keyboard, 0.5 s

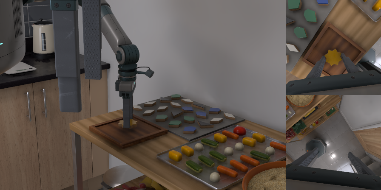R -78 156 513, 0 100 0, -7 0 -100, 128. L -52 579 1429, 1 100 0, -9 0 -100, 68. Base. Camera 1487, 0 32 95, 100 -1 0

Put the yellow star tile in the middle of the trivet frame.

L> f14 x4
